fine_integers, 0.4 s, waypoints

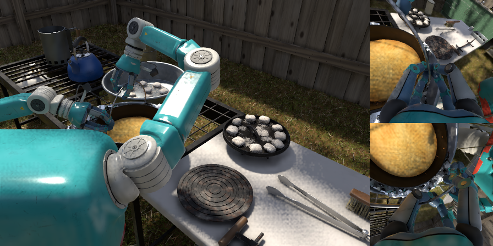R 508 -142 273, -30 37 -88, -44 76 47, 0, tips 0 10 102, 39 0 123, 0 4 116, -40 0 123. L 401 -121 210, -2 -90 -43, -37 -39 84, 3, tips 0 8 123, 8 0 123, 0 -9 123, -7 0 122. Camera -383 -357 754, 83 0 -56, 0 -100 0
50839,-14221,27261,7660,-27668,-6688,0,0,1028,10201,3905,0,12340,0,375,11649,-3972,0,12337,40081,-12113,21033,19793,-3964,2220,337,0,818,12250,774,0,12270,0,-859,12298,-682,0,12241

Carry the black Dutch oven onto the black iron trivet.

50809,-14111,30065,7771,-27857,-6535,0,0,1870,9519,3868,0,12340,0,-1093,10517,-4007,0,12341,39747,-12087,21799,19784,-3996,2229,0,0,537,12105,316,0,12061,0,-348,12018,-274,0,12011
